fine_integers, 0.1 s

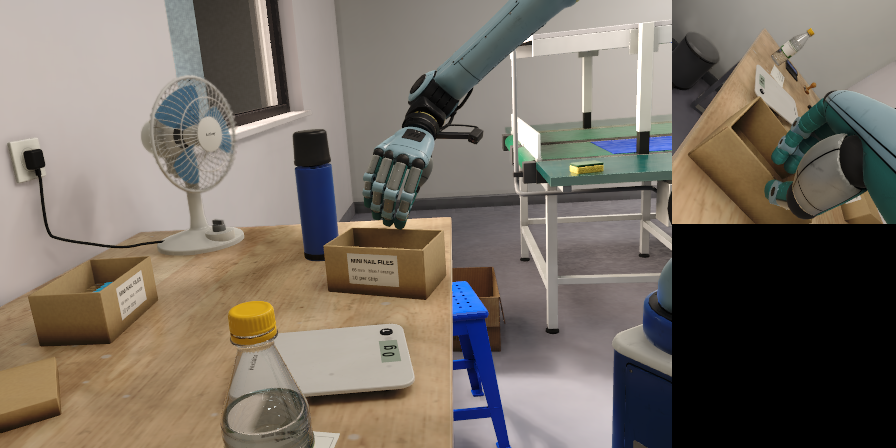R 569 348 826, -1 39 -92, -74 62 27, 18, tips 18 38 148, 25 74 149, 5 73 150, -15 75 145, -33 77 130. Camera -254 818 1062, 89 -38 -24, -42 -90 -10
56941,34780,82572,-11883,26873,5456,1794,1768,3813,14825,2488,7438,14929,488,7338,14968,-1475,7505,14474,-3306,7732,12995

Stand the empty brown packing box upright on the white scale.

57017,34863,79657,-11875,26854,5452,852,1768,4313,14824,2488,6938,14929,488,6738,14968,-1475,7005,14474,-3306,7232,12995
